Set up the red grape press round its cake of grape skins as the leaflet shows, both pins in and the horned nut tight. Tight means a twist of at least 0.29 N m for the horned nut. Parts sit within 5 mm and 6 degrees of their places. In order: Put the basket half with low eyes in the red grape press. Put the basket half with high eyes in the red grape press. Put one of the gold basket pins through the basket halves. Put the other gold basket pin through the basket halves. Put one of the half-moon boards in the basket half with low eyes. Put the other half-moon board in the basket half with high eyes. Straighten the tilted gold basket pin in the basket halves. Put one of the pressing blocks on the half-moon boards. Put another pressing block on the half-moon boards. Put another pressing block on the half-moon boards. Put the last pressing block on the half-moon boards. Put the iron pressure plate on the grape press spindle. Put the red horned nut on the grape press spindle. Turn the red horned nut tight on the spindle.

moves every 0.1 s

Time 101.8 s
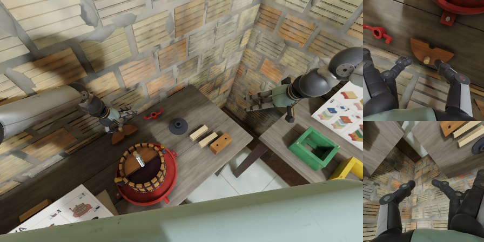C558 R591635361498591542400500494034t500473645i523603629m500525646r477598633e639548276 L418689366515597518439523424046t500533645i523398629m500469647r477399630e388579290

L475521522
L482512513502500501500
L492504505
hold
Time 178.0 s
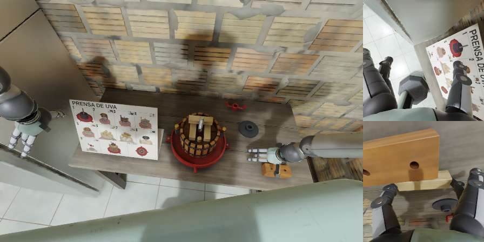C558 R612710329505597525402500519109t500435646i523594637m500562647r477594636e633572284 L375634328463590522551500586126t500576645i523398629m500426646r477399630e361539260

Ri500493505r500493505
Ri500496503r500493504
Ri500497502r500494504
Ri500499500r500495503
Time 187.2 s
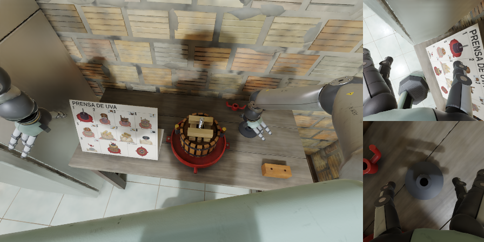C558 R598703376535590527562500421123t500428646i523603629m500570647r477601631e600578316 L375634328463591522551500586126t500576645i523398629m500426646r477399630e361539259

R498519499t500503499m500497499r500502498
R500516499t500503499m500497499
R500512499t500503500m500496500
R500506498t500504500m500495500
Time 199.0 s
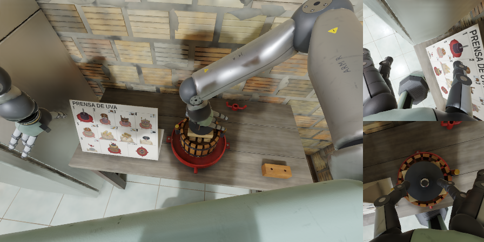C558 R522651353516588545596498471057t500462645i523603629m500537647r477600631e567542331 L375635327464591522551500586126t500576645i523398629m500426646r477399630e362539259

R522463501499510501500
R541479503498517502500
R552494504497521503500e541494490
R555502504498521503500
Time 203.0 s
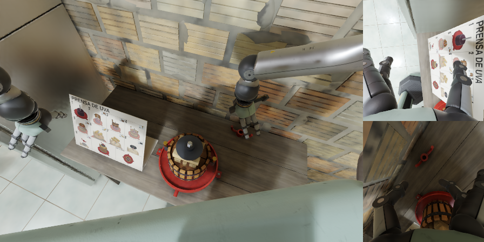C558 R568658359522596517526511404065t500458645i523603629m500540647r477600631e605547318 L375635328463591522551500586126t500576645i523398629m500426646r477399630e361539259

R512523503499529513500
R513525503498529512500
R514528505497529512500e506516495
R516534508496526510500e500520498
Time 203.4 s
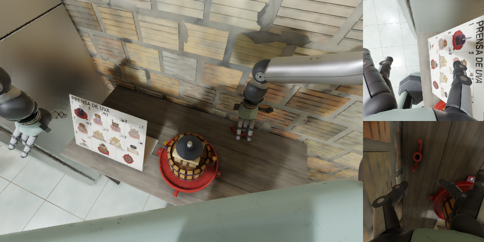C558 R573670361509599506480508402065t500457645i523603629m500541647r477600631e611555315 L375635328464591522551500586126t500576645i523398629m500426646r477399630e362539259

R519541510497522508500e494527502
R520545511498515505500
R519543512499509503500
R515536511499505502500
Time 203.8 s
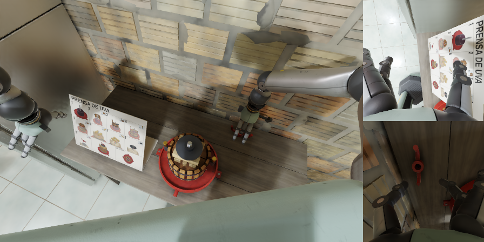C558 R581689366501600500456501410065t500457645i523603629m500541647r477600631e606567316 L375635328463590522551500586126t500576645i523398629m500426646r477399630e361539259

R512528508500503501500
R506514504
R502504500
hold
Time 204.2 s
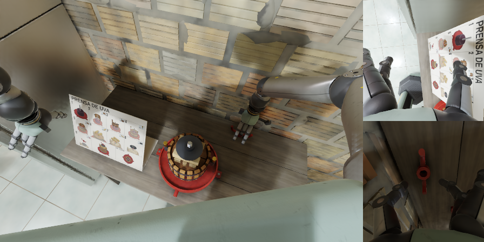C558 R584697368500600500453500412065t500457645i523603629m500541647r477600631e603573317 L375635327463591522551500586126t500576645i523398629m500426646r477399630e361539259

hold
hold
hold
R500511500500501500500t500504500m500496500r500502498
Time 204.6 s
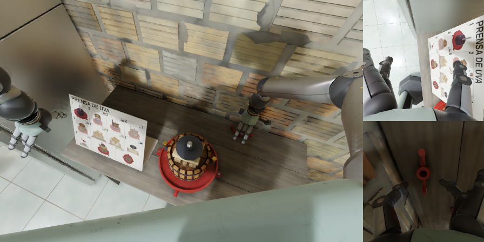C558 R584698369500600500453500412065t500457645i523603629m500541647r477600631e603573317 L375635328463591522551500586126t500576645i523398629m500426646r477399630e361539259

R500523500t500505500m500495500
R500525499500501500500t500505500m500495500
R500521500t500505500m500495500r500503497
R500517499t500505500m500495500
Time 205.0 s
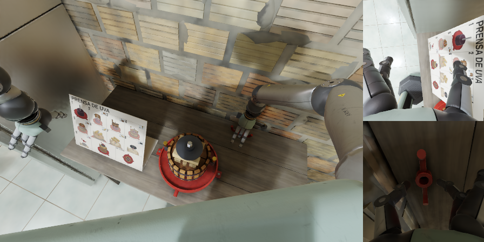C558 R584708369500600500452500412054t500463645i523603629m500535647r477599632e596581317 L375635328463591522551500586126t500576645i523398629m500426646r477399630e361539259

R500513498t500505500m500495500
R500506499t500505500m500495500
Rt500505500m500495500
Rt500504500m500495500
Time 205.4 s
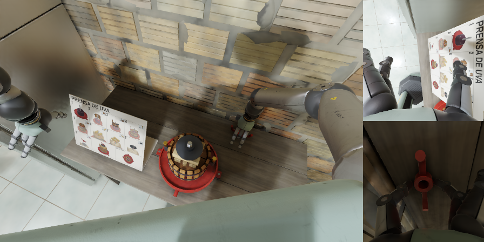C558 R584711369500600500452500412043t500468645i523603629m500529647r477599632e594584317 L375635327463591522551500586126t500576645i523398629m500426646r477399630e361539259

Rt500504500m500495500
Rt500505500m500495500
Rm500499500
Rt500505500
Rt500501500m500497499
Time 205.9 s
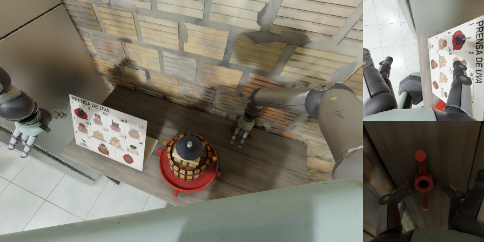C558 R584711369500600500452500412037t500473645i523603629m500527647r477599632e594584317 L375635328463591522551500586126t500576645i523398629m500426646r477399630e361539259

Rt500507498i500497503m500485496r500502498
Rt500511497i500494505m500478493r500498502
Rt500512496i500494505r500495504
Rt500513496i500494505m500479493r500494505
R501499499t500514496i500494505m500479493r500494504
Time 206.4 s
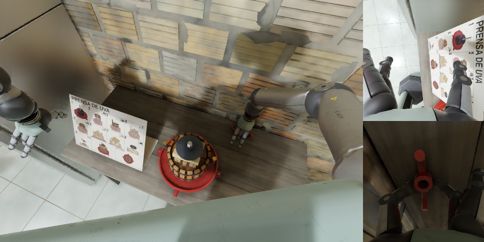C558 R584711369500600500452500412033t500473645i523597634m500524646r477595636e594584317 L375635328463591522551500586126t500576645i523398629m500426646r477399630e361539259

R502499499t500514496i500493505m500478492r500495503
Rt500515496i500493505m500477492r500497502
Rt500515495i500494504m500476491
Ri500494503m500475491
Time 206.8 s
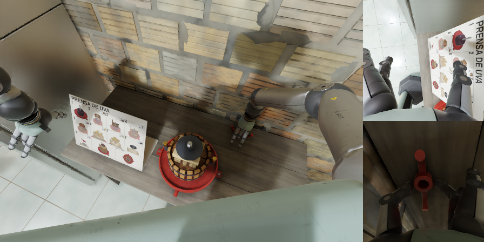C558 R584711369500600500452500412033t500474645i523589640m500524646r477586642e594584317 L375635328463591522551500586126t500576645i523398629m500426646r477399630e361539259

Rt500516495i500496502
R500494498t500517495i500496502m500473490
R499485497t500517494i500495503m500473489
R497472497t500519494m500471488
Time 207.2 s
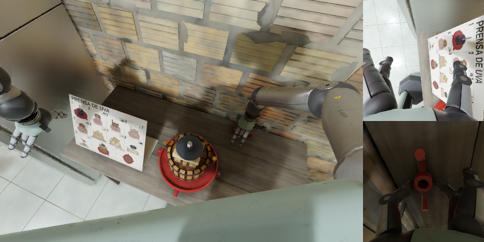C558 R584709368500600500452500412032t500474644i523584643m500524646r477586642e596582317 L375635327463591522551500586126t500576645i523398629m500426646r477399630e361539259

R495461495500499500500t500521492m500467485
R493453493500498500500t500524491i500499500m500464483e520466500
R490448492500497500500t500526490m500461481
R489447491499497500500
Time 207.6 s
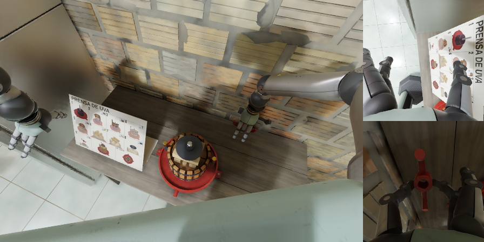C558 R581690366500600501454501411032t500474644i523580644m500524646r477587642e606567315 L375635327463590522551500586126t500576645i523398629m500426646r477399630e361539259

R488448490499497501500i500498501m500462481
R484449488499496501500
R479451486499495500500
R473456483499493500500
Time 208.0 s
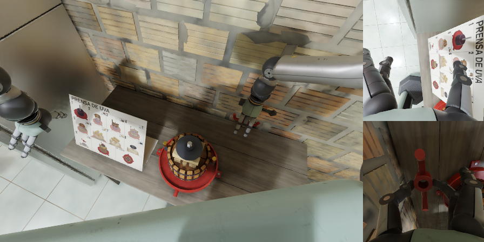C558 R574668361500600500460500408032t500474644i523579645m500524646r477587642e614556312 L375635328463590522551500586126t500576645i523398629m500426646r477399630e361539259

R467461481500491500500e498480503
R462468478500489500500
R459476476499488500500
R456481475499487500500
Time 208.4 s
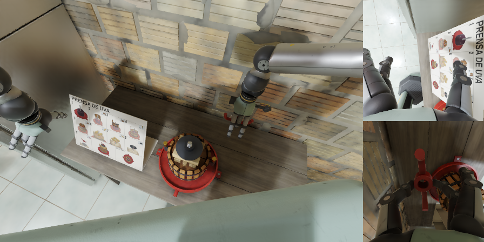C558 R559654352500600500475500403032t500474644i523578645m500524646r477587642e612549314 L375635328463591522551500586126t500576645i523398629m500426646r477399630e361539259

R454483475499487500500
R455485475499487500500e475493517
R455486475500486501500e471493517
R454487474500485500500e469494518
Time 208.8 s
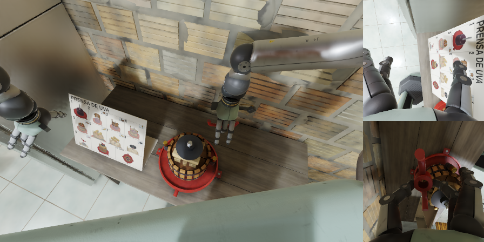C558 R539647341500600500496500400032t500474644i523578645m500524646r477587641e602545320 L375634327463591522551500586126t500576645i523398629m500426646r477399630e361538259

R454488474500484500500e463494519
R455491473499484500500e461497517
R454491474499484501500e457496515
R461496476500485500500e462498513
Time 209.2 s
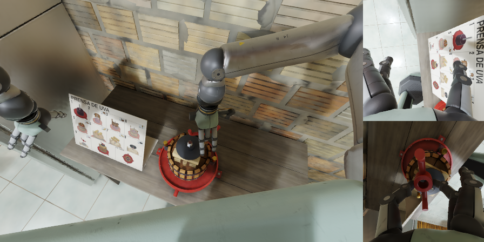C558 R518643330501600500520499402032t500474644i523578645m500524646r477587641e585543328 L375634327463591522551500586126t500576645i523398629m500426646r477399630e362538259

R468499482500488501500
R481504488500493501500
R494502495500497500500
hold
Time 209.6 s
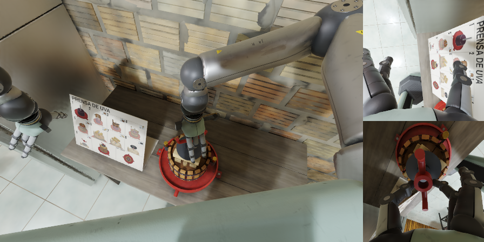C558 R509645325501600500532500405032t500474644i523578645m500524646r477587641e576545331 L375635328464591522551500586126t500576645i523398629m500426646r477399630e362539259

hold
R501498499500500501500
hold
hold
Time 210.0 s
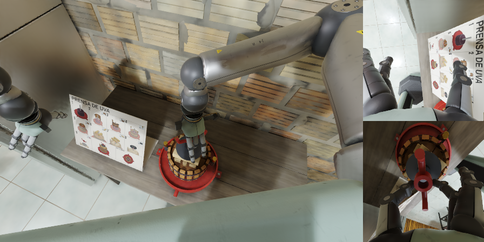C558 R508645325500600500532500405032t500474644i523578645m500524646r477587641e576545330 L375635328464591522551500586126t500576645i523398629m500426646r477399630e362539259

R500503497501500498500
R499507496501500497500
R499509497501500498500
R500509499
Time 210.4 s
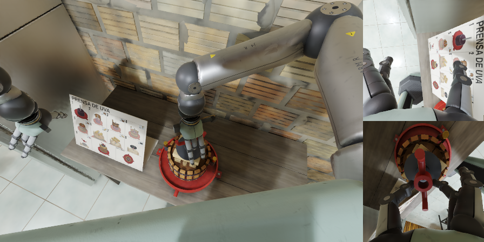C558 R508648324503600501532500405032t500474644i523578645m500524646r477587641e572547331 L375635328464591522551500586126t500576645i523398629m500426646r477399630e362539259

R502505499
hold
hold
hold
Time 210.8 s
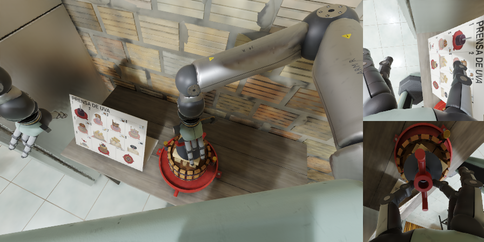C558 R508649324503600501532500405031t500474644i523578645m500524646r477587641e572548331 L375635328464591522551500586126t500576645i523398629m500426646r477399630e362539260

R501500500500519500500e497497500
R501500500500539500500e496494500
R501500500500545500500
R501500500500545500500
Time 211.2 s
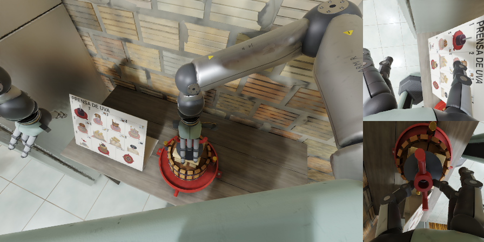C558 R508649325503600500487500401031t500474644i523578645m500524646r477587641e572546331 L375635328464591522551500586126t500576645i523398629m500426646r477399630e362539259

R501500500500546500500e502507500 Le501499502
R501500500500546500500e498496500 Le501498502
R501500500500546500500e499496500 Le501499502
R501500500500545500500
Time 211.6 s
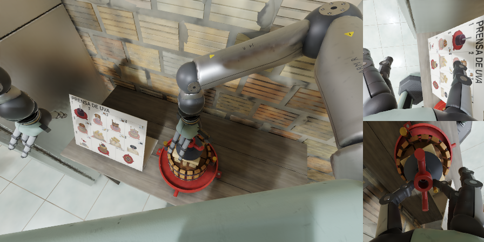C558 R508649325502600498426500433031t500474644i523578645m500524646r477587641e572547331 L375635328464591522551500586126t500576645i523398629m500426646r477399630e362538259

R500500500500546500500
R500500500500543500500e505507500
R500497499500527500500
R499495499e498494500
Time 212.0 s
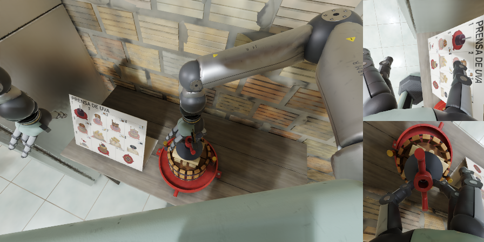C558 R508650326501600497401500484032t500474644i523578645m500524646r477587641e574549331 L375635328463590522551500586126t500576645i523398629m500426646r477399630e361538259

R499495499e497493500
hold
hold
hold
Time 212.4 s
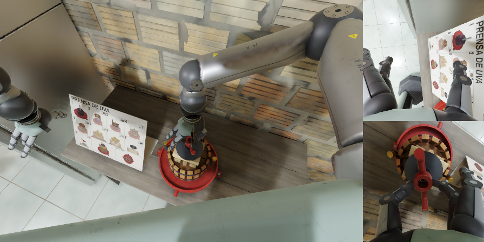C558 R508649325501600496401500485032t500474645i523578645m500523646r477587641e575547331 L375635327464591522551500586126t500576645i523398629m500426646r477399630e362538259

Rt500522492i500499500m500469487
R499496499t500514497m500477493r500500499
Rt500495505i500498501m500497502r500495503
Rt500468505i500497501m500528506r500490504
Rt500455500m500542502r500494502
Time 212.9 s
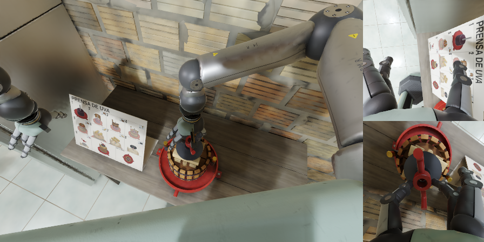C558 R508648325500600497401500485044t500465649i523576646m500527650r477580645e574547331 L375635327464591522551500586126t500576645i523398629m500426646r477399630e362538259

Rt500460496m500539498
Rt500475494m500522496r500500499
Rt500490496m500516495r500502498
Rt500495498r500501499
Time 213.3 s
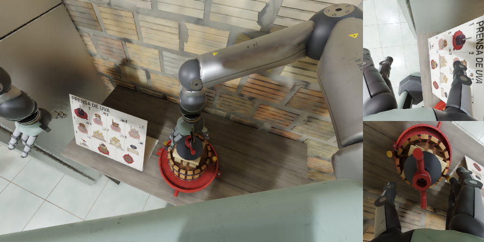C558 R508648326501600497401500485121t500428646i523574647m500567649r477572649e574547331 L375635328464591522551500586126t500576645i523398629m500426646r477399630e362538259

R501499498500500501500t500496499m500507498r500504497
R499497495501500508500r500505497
R496494492502500515500
R496492489500501517500r500505497
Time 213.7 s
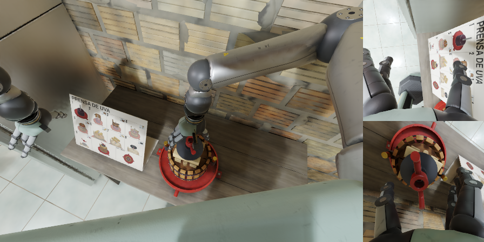C558 R507647324489599498402489485126t500424645i523574646m500574647r477570650e583549329 L375635328464591522551500586126t500576645i523398629m500426646r477399630e362538259

R495491487498500517500r500505497
R493491486498500517500r500505497
R491493485498500516500r500505497
R487495481498500510500r500506497
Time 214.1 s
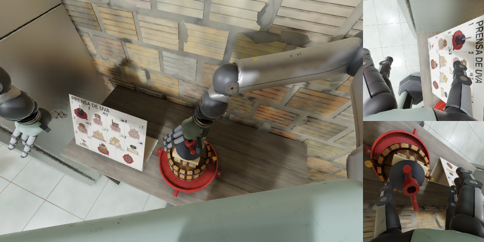C558 R502644319466594495407465485126t500424645i523574646m500574647r477570650e598553323 L375635328463591522551500586126t500576645i523398629m500426646r477399630e361538259

R481498478e488502506
R471500482
R463500490
R462499504
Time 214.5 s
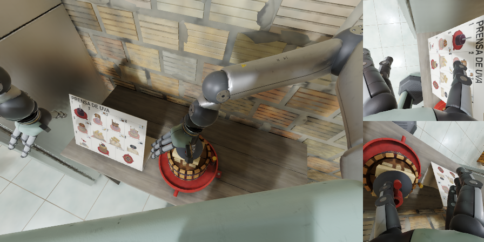C558 R491643312463593494408463486126t500422644i523574646m500574647r477570650e587555327 L375634328463590522551500586126t500576645i523398629m500426646r477399630e362538260

R466500518t500503501
R479500530
R492500538501500501500
R509500538e508496498
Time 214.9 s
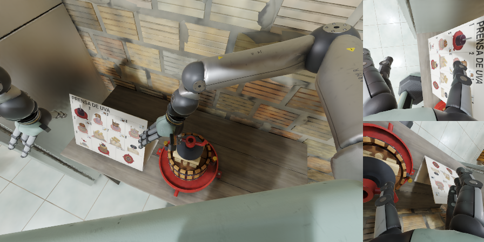C558 R481644324463593494408462486126t500425645i523574646m500574647r477570650e579555330 L375635328464591522551500586126t500576645i523398629m500426646r477399630e362538260

R523500532e517492496
R534500521e526495493
R539500507
R538499491t500499499
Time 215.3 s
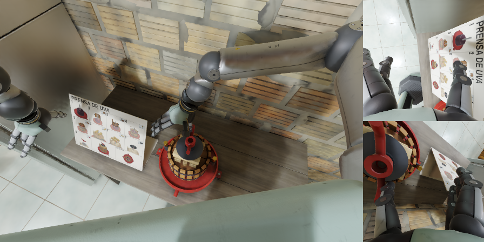C558 R493643333462592495409462486126t500426646i523574646m500574647r477570650e590553326 L375634328464591522551500586126t500576645i523398629m500426646r477399630e362538259

R534500477
R522501465t500498499
R508500460t500497499
R491500461e490502505
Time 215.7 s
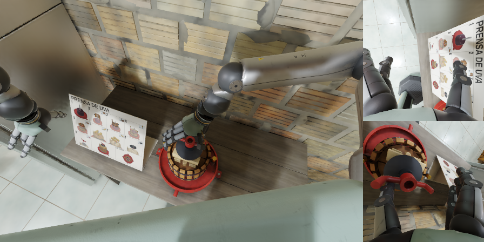C558 R502644321462592495409462485126t500425645i523574646m500574647r477570650e600554322 L375634328463590522551500586126t500576645i523398629m500426646r477399630e361538259

R477500468t500498499e473503512
R466501479e462505516
R462501494e460502516
R463499509t500502501e464500513
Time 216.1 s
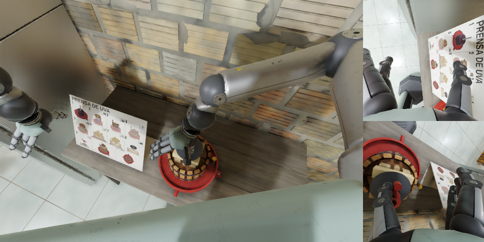C558 R489646312463593495408462486126t500421643i523574646m500574647r477570650e586556328 L375635328463591522551500586126t500576645i523398629m500426646r477399630e362539260

R470499523t500503502
R483499533t500504502
R497500538
R513500536t500503501
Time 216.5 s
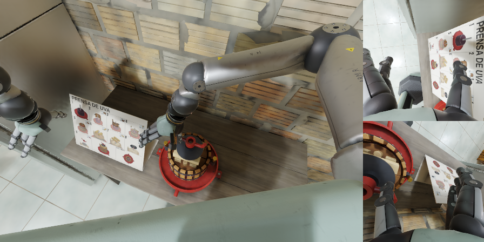C558 R481645325463593494408462486126t500425645i523574646m500574647r477570650e579555330 L375635328464591522551500586126t500576645i523398629m500426646r477399630e362538260

R526500529
R536500517e529496491
R541500503t500499500e534495488
R537500486e532498487
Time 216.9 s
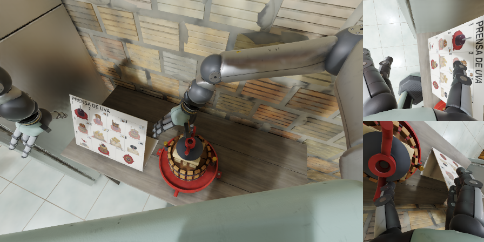C558 R494646333462592495409462486126t500427646i523574646m500574647r477570650e591554326 L375635328464591522551500586126t500576645i523398629m500426646r477399630e362538259

R530501473t500498499e528502487
R517500464t500498499e518503491
R504500459t500497499e503502498
R487500462t500497499e486504507
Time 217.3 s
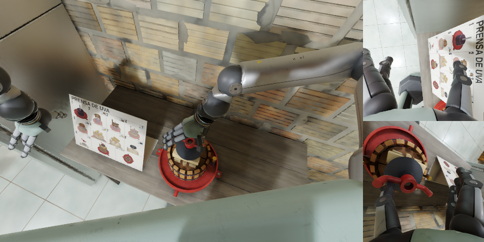C558 R502646320462592495409462485126t500425645i523574646m500574647r477570650e599554322 L375634328463590522551500586126t500576645i523398629m500426646r477399630e361538259

R474500470
R464500484
R461500498t500501500
R465500514t500503501
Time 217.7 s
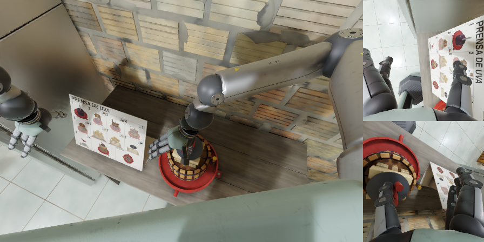C558 R488646312463593495408462486126t500422644i523574646m500574647r477570650e585557328 L375635328463591522551500586126t500576645i523398629m500426646r477399630e362538260

R473500526e473499507
R487500535t500503501e489496503
R502500539t500503501e502494500
R518500535e513497497
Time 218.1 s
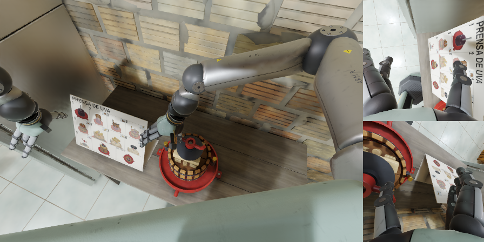C558 R481647326463593494408462486126t500425645i523574646m500574647r477570650e579556330 L375635328464591522551500586126t500576645i523398629m500426646r477399630e362538260

R530500526e523496494
R538499512e532496490
R540500498t500499500
R535500482
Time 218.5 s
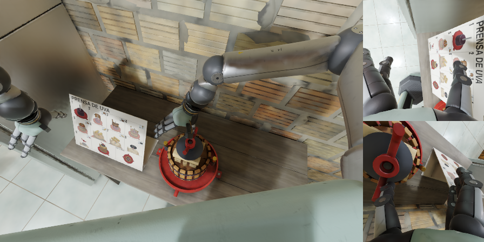C558 R495646333462592495409462486126t500427646i523574646m500574647r477570650e592554325 L375634327464591522551500586126t500576645i523398629m500426646r477399630e362538259

R527500469
R513501462t500498499
R499501459t500497499
R482500464e480502510
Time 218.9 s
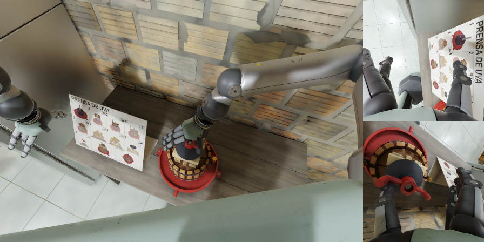C558 R501647318462593495409462485126t500425645i523574646m500574647r477570650e599556322 L375634328463590522551500586126t500576645i523398629m500426646r477399630e361538259

R470499474e466503515
R463500489e461503516
R461500503t500502501
R467500518t500503501
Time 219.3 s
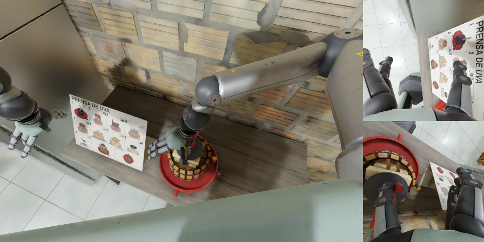C558 R487647313463593495408462486126t500421644i523574646m500574647r477570650e583557329 L375635328464591522551500586126t500576645i523398629m500426646r477399630e362538260

R476500530t500504501
R492500536
R507500538t500502501
R523500533
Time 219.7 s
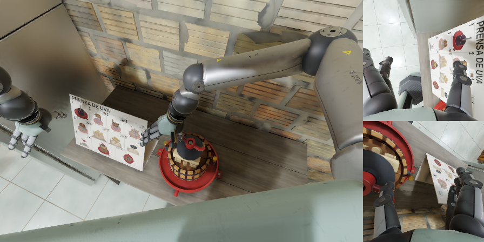C558 R482648328463593494408462486126t500426645i523574646m500574647r477570650e580557330 L375635328464591522551500586126t500576645i523398629m500426646r477399630e362538260

R532500523e525495493
R534500511e526494492
R529499500
R522500494t500498499
